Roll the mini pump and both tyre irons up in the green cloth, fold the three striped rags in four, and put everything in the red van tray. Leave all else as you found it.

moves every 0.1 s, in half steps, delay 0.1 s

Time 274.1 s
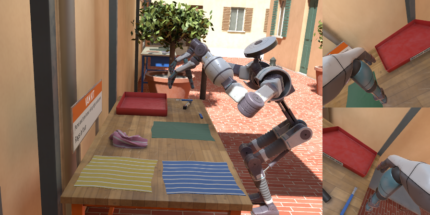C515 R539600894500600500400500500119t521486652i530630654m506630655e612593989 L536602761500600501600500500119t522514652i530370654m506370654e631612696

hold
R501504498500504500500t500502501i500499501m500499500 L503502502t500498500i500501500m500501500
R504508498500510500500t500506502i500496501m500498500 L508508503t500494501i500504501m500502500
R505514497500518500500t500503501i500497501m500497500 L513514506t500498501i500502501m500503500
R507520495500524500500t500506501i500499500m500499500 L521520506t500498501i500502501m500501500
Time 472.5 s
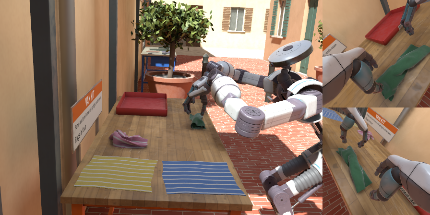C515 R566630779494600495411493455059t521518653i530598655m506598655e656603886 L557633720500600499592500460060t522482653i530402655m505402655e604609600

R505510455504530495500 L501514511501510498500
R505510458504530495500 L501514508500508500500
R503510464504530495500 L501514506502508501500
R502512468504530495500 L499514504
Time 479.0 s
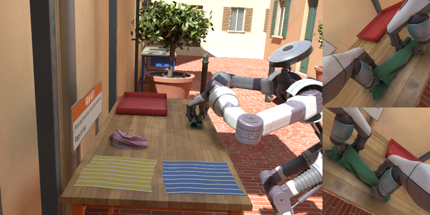C515 R567649761499600501400499499025t523531654i530579654m506574655e630609870 L557648724500600500589500454001t520458652i529432654m506441653e605618601

Lt503486496m501504498
Li500510496
hold
R500496500 L500500500
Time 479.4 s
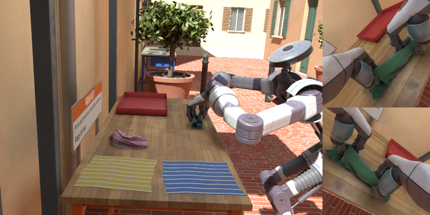C515 R567649761499600501400499499025t523531654i530578654m506574655e630609870 L557648724500600500589500454000t521458652i529433654m506441653e605618601

R500492500 L502496501
R498486499500498500500 L502492501500498500500i500509497
R498482499 L500486500
R496480499500496500500 L500482500500498500500
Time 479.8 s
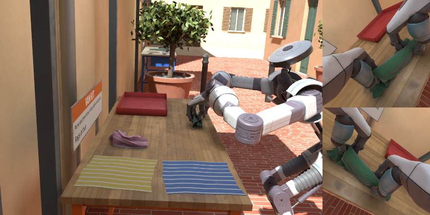C515 R567647761499600501400499499025t523531654i530578654m506574655e630608870 L557646724500600500589500454000t522456652i530437653m506441653e605617601

R496478499 L500480500t501487496
R496478499498496499500e497484500 L501480498500498500500e499482502
R495476496500496500500 L501480498500496500500
R494476495503494500500 L500478497500494500500
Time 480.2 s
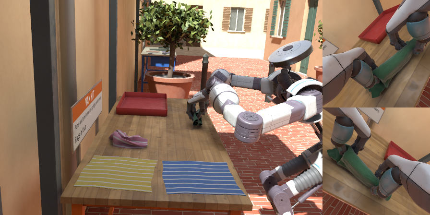C515 R566643761500600500400500496025t523531654i530578654m506574655e629606870 L557642723500600500590500456000t521455652i530437653m506441653e604614601

R490474490503492500500 L498478493503494500500
R486472486503492500500 L494476488504492501500
R482472481503492500500 L494476482504490501500
R480472477504492501500 L493476479504490498500
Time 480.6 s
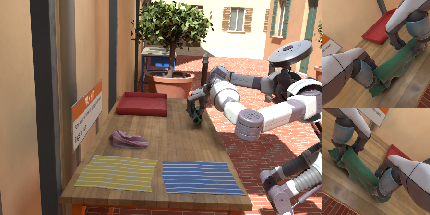C515 R564637759500600503400500491024t523531654i530578654m506574655e626603868 L556638721500600502592501460000t521455652i530437653m506441653e605612599

R479474475504492501500 L491476475504490498500
R479476475504490498500 L490478474504490501500
R479480475504490498500t500521495 L490482474504490501500
R480484477504492501500e478482480 L490488474503492500500
